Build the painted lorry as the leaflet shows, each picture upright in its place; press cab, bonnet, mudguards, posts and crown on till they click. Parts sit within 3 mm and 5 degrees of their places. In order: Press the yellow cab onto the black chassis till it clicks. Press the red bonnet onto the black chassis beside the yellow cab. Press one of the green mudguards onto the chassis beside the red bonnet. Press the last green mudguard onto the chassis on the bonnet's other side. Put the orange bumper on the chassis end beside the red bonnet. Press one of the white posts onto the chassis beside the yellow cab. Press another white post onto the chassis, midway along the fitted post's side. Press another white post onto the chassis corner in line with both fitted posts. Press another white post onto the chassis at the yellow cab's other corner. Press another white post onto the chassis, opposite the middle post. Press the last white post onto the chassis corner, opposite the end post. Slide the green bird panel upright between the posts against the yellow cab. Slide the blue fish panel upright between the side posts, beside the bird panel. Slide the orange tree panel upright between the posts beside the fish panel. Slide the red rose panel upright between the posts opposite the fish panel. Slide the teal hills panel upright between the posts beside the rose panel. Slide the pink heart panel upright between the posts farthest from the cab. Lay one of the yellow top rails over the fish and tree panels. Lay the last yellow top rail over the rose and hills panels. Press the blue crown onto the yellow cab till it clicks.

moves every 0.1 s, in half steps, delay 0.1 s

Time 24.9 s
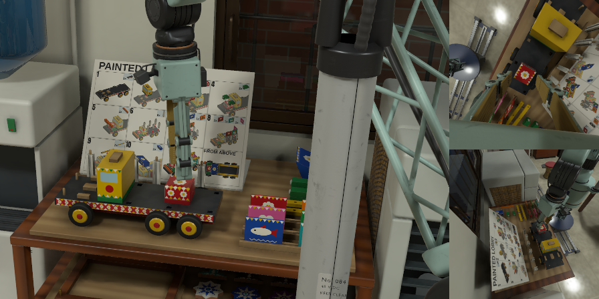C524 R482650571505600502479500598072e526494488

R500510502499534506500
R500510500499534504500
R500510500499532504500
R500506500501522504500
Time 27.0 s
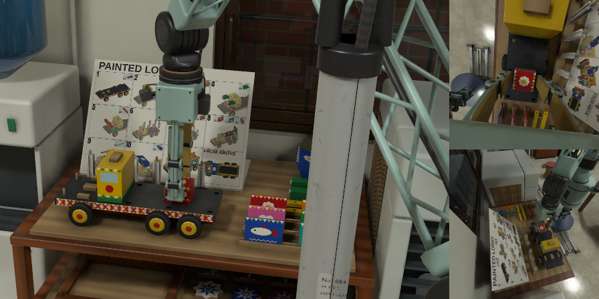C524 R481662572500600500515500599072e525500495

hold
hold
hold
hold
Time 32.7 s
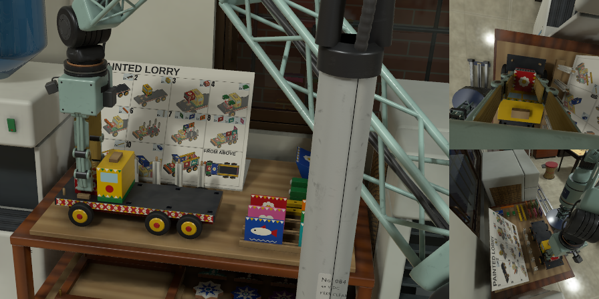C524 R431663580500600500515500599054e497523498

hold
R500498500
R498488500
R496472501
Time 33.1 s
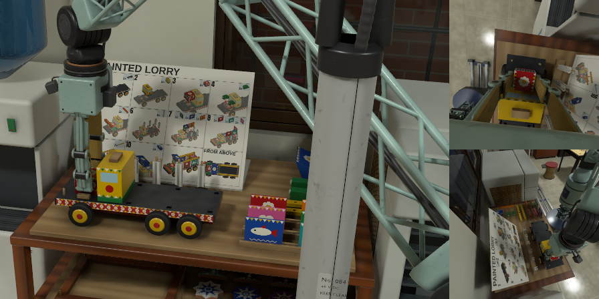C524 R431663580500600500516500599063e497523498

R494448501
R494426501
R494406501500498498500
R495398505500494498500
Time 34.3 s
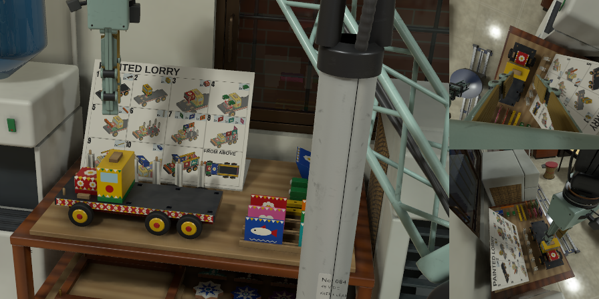C524 R449621586498600500486499599063e516503493

R598534521500466500500
R598538521500468500500
R596540521500470498500
R594540521498468498500
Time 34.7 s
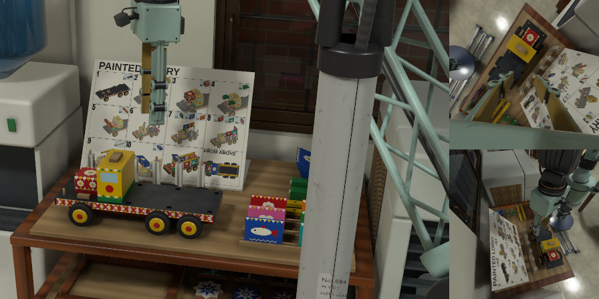C524 R470629591497600500461499592063e527500496

R592542520498468498500
R594546521500468498500
R592544520500470500500
R592544520500470500500
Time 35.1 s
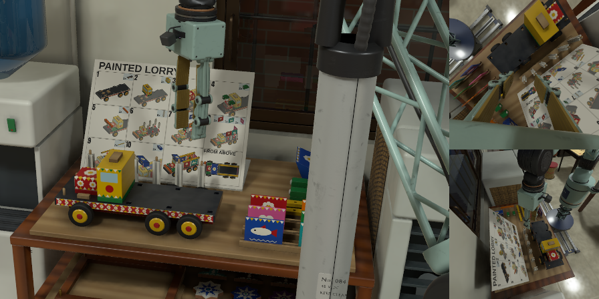C524 R488637595497600498442500581063e534500500

R594548521500468498500
R594546521500468498500
R594546521500470498500
R592548522500470498500
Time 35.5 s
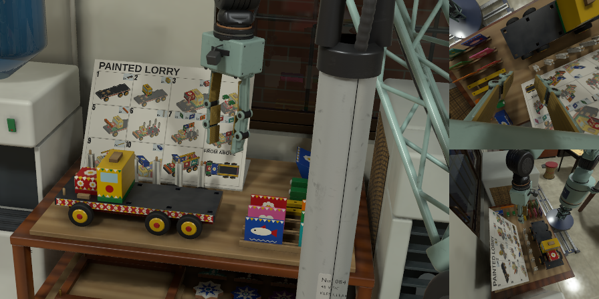C524 R509647599497600497424499565063e544502506

R592546520500470498500
R592546520500470498500
R594546521500468498500
R592546520500468498500
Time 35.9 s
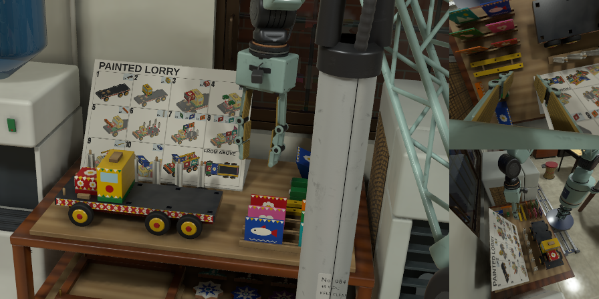C524 R529658604497600496411499545063e554506513

R584544519500472498500
R574538516500476498500
R561530513502480498500
R545520511502486498500
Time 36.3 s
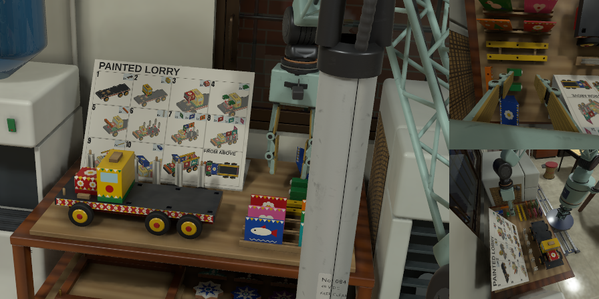C524 R548667608498600494403499524063e563512519

R526512504500492498500
R512508502501496496500
R506504501
hold
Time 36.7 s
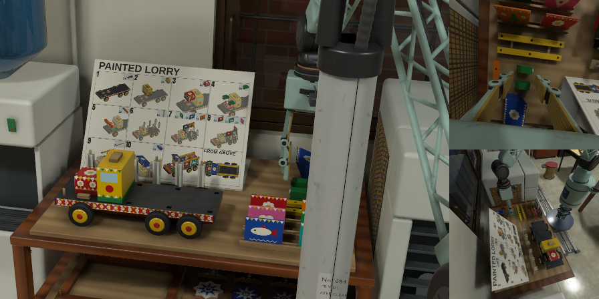C524 R555670610498600495401499516063e567514521

hold
R498502500
hold
R500502500
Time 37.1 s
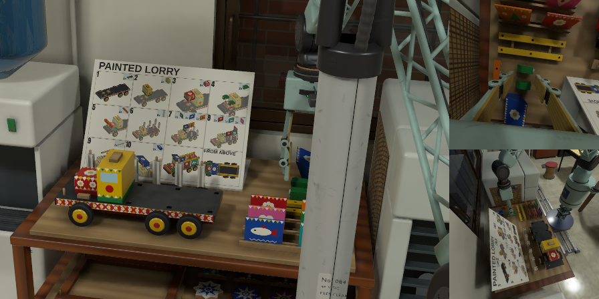C524 R555671610499600495401500516063e567514521

hold
hold
R500510500500498502500
R500520500
R500532500
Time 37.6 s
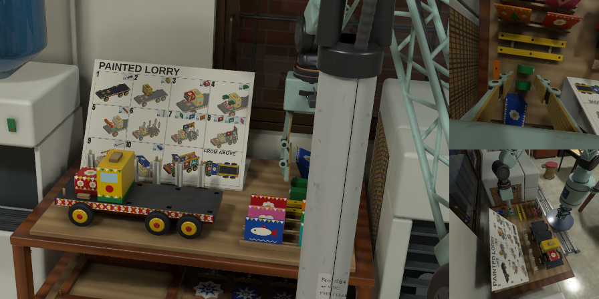C524 R555672609499600495401500516063e567514522

R500538500
R500532500
R500522500
R500508500
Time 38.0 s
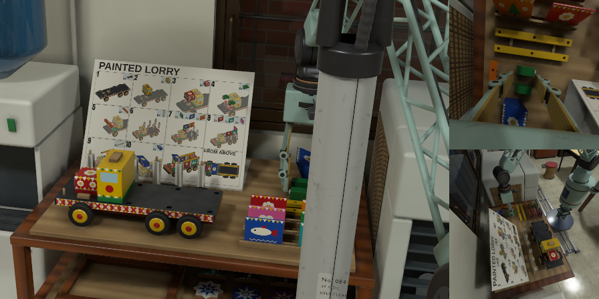C524 R555679610499600494401500515063e566518525

hold
hold
R500498500500500500480
R500500500
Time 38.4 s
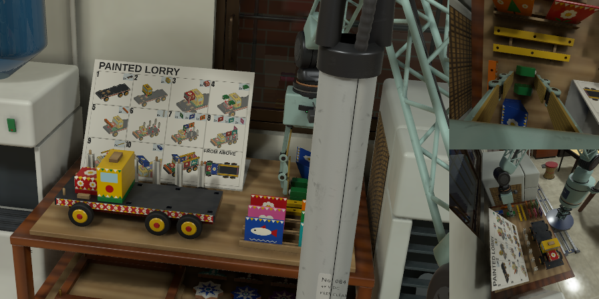C524 R555680610499600495401499515063e566519525

hold
hold
hold
hold
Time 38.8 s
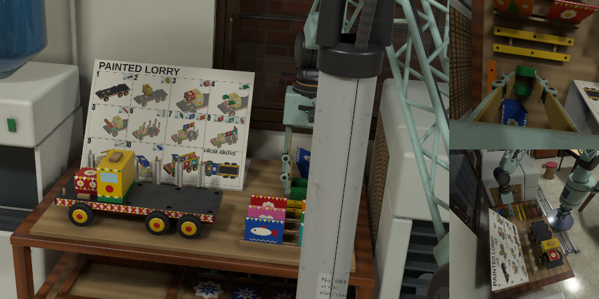C524 R555680610499600495401499515051e566519525

R500498500
R500486500
R496474499
R482464497
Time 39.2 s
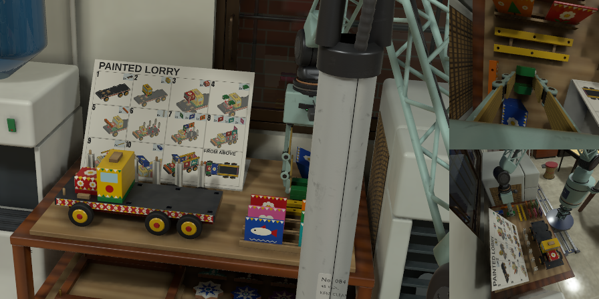C524 R555677609499600495401499515051e566517524

R462462496
R436456494
R416450493
R406446491
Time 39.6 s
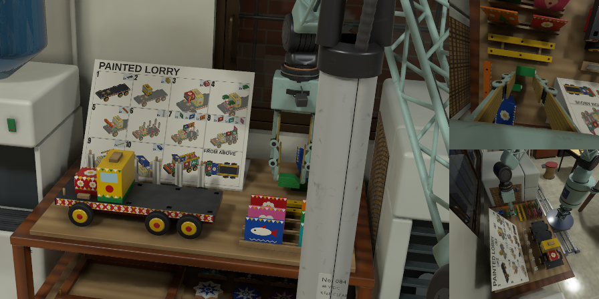C524 R544669609499600495401499515051e562514520

R405446489
R404446491
R404446491500500502500
R404452491
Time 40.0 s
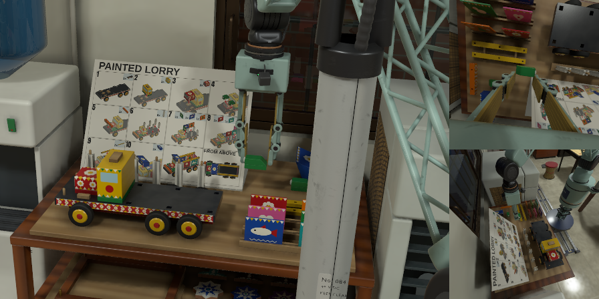C524 R521655606500600495401500515051e548509513

R402454491
R398458492
R396460490
R396466490
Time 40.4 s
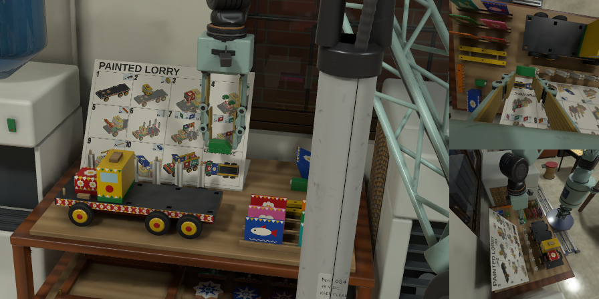C524 R501646604500600495401500515051e540508510

R396470490
R394474492
R392478489
R392482489
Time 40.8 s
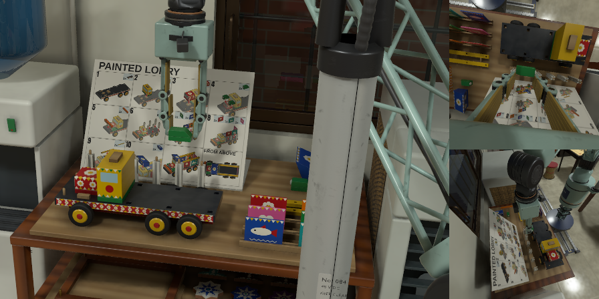C524 R478640602500600495401501515051e528511508

R392484491
R390490491
R390494491
R394496490
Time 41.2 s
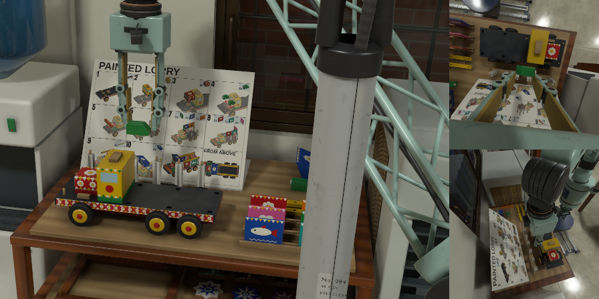C524 R454636600500600495401501515051e515518507

R402500491
R426524495
R450552498
R476580500
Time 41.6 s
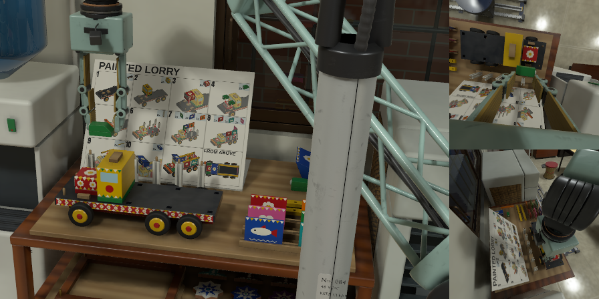C524 R435639598501600495401501515051e503529508

R494590499
R502580502
R504558503
R504536501
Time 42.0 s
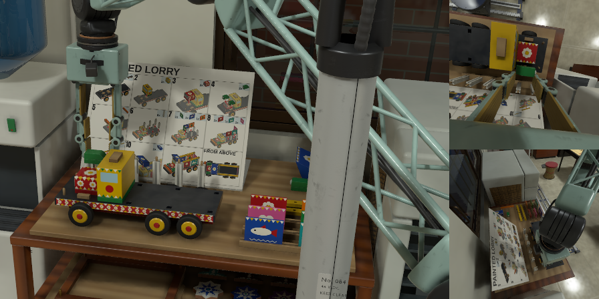C524 R433657598499600494401500515051e499537511

R502518500
R500508500
hold
hold
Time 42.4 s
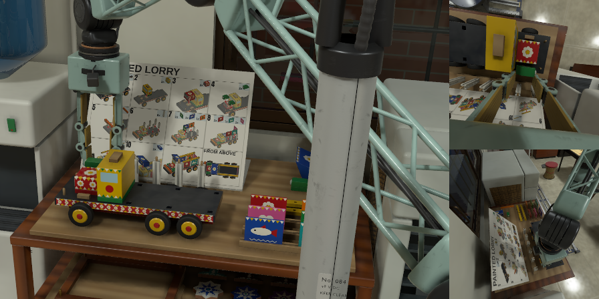C524 R434660598499600495401500515051e499537511

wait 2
R501504496
R499508492
R499512494
R501514496
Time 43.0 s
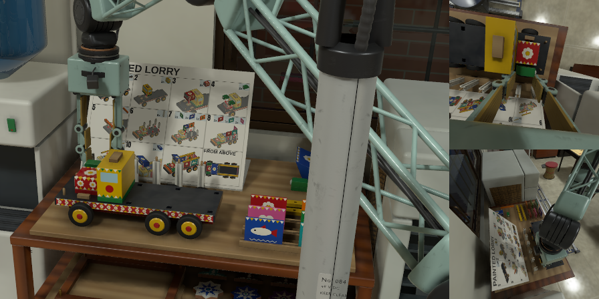C524 R433661597499600495401500515051e499537511

R500516498
R500514500
R500514500
R500514500
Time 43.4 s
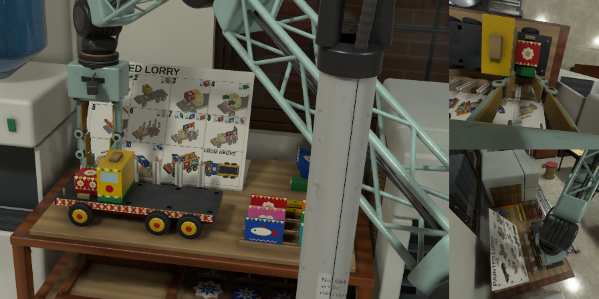C524 R434664597499600495401500515051e499538511

hold
hold
hold
R500502500500500500510
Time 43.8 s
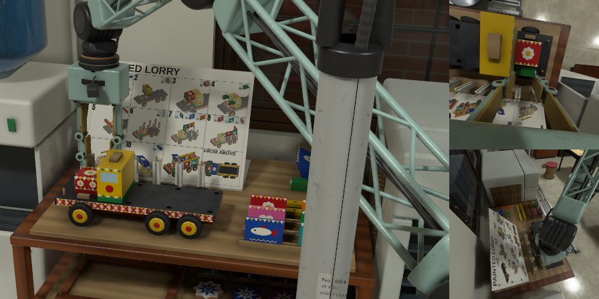C524 R434665597499600495401500515051e498538511

R500502500500500500508
hold
hold
R500498500
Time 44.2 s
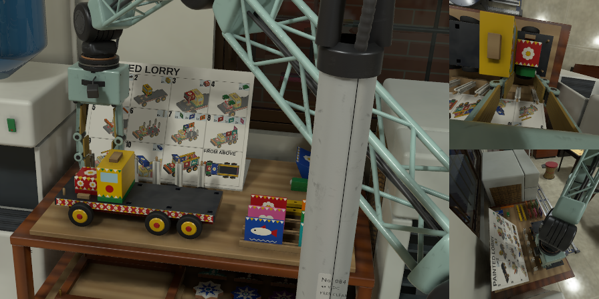C524 R434666597499600495401500515059e498538511

R500486500
R500474500
R494466501
R485468504
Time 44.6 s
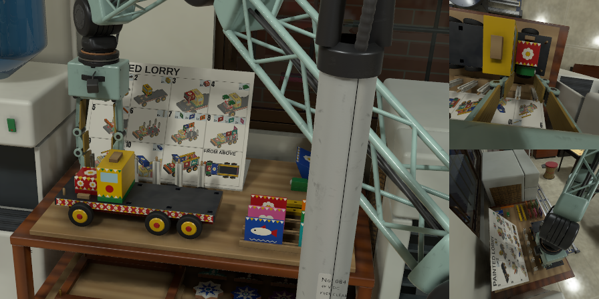C524 R433661597498600495401499515059e499536510

R467480505
R453494505
R458504494504500499500
R476504482509500497500
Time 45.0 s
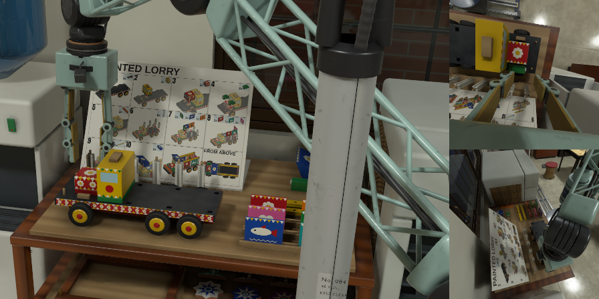C524 R426658598499600495401500515059e496540511

R489504480508500499500
R496514489
R501524496502500500500
R500524498
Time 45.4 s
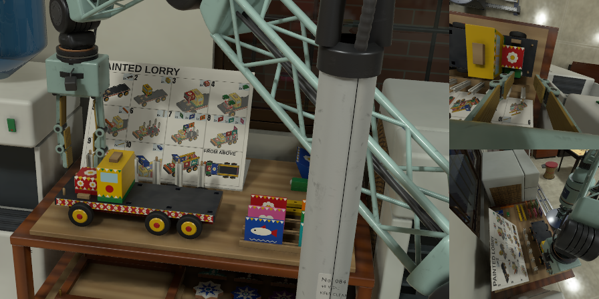C524 R424660595500600500401500515059e493538507

R498530498
R498532500
R496530499
hold
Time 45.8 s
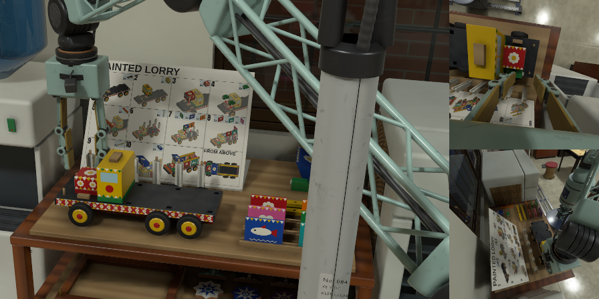C524 R425661594502600500401502515059e492539507

hold
hold
R492508501
R492490501
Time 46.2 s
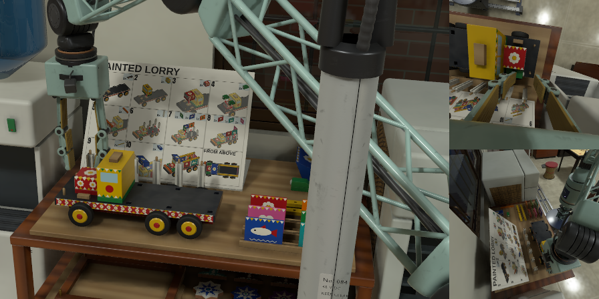C524 R425661594503600500401503515059e492539507

R494478499
R500464500
R508440503
R517422507
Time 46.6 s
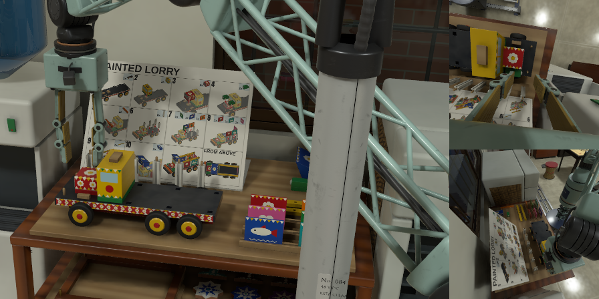C524 R424655594500600500401500515059e493536506

R541426512
R566446520500500500503
R587476528
R599498530
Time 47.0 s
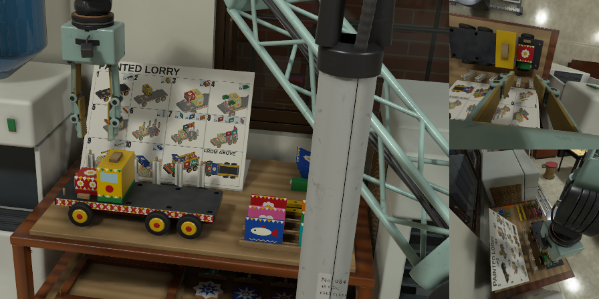C524 R435641598500600501401499515059e500527504

R605514528
R607514525500500498500
R608516521502500498500
R606520519
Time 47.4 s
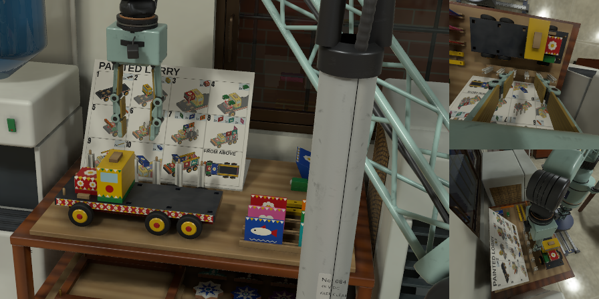C524 R458643604499600501401499515062e513519507

R605522516
R605524514
R606524510503500496500
R606528508
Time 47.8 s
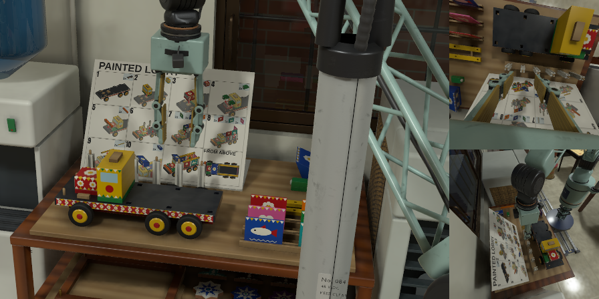C524 R481649607499600502401499515062e526513509

R604530506
R606530506
R607530504
R605532504
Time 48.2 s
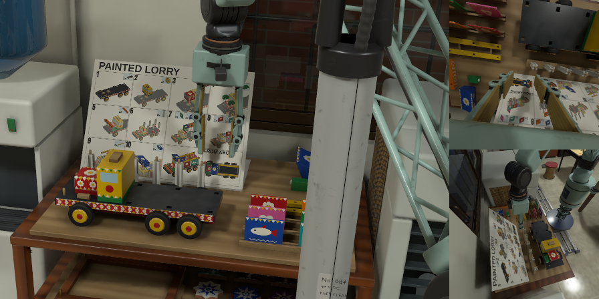C524 R504655608499600503401499515062e538510511

R605532504502502498500
R607530504
R607530504
R604532506501500496500
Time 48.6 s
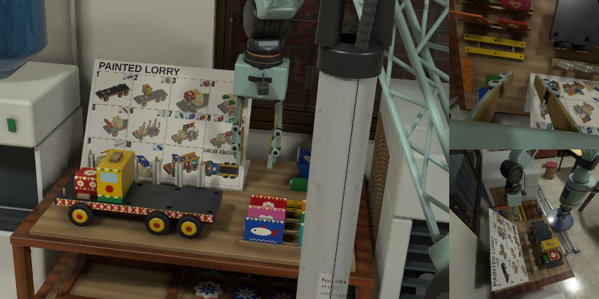C524 R528662610499600504401498516062e550508513

R598530505
R590526504
R573522501
R555516500503500496500
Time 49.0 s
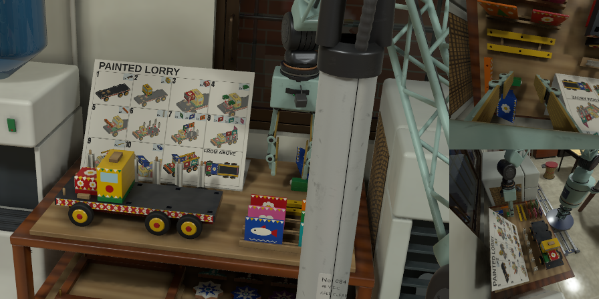C524 R549669611499600504401499515062e562509516

R532510501
R518506501
hold
hold
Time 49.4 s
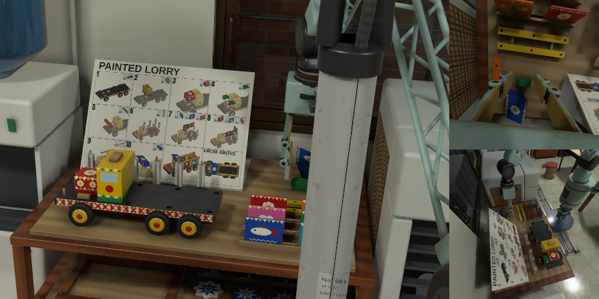C524 R555671611500600505401499515062e566509517

R500500500
R500502500
R500502500
R500502500
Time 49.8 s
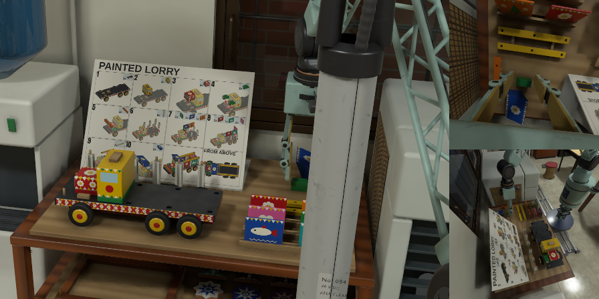C524 R555671611501600506401500515062e566509517

hold
hold
R498510500
R498520500
R500532502
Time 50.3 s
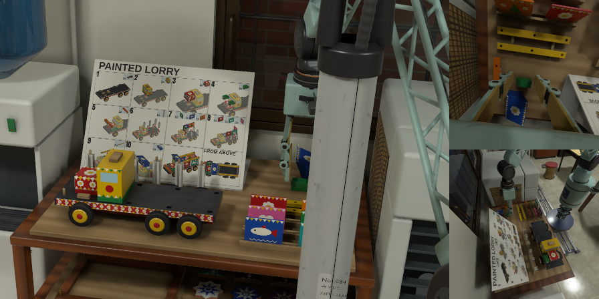C524 R555672611501600505401500515062e566510518

R500538502
R500532500
R500520498
hold
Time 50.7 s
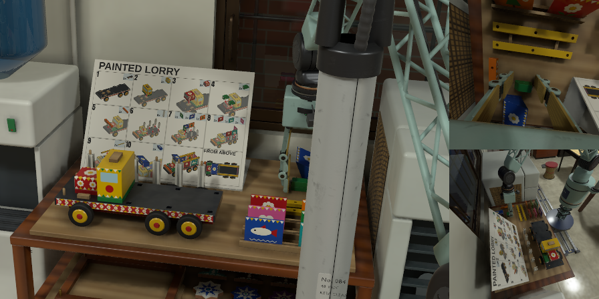C524 R555679611501600505401500515062e565514521

R500502502
hold
R500500500500498502481
hold
R500500500500500500500
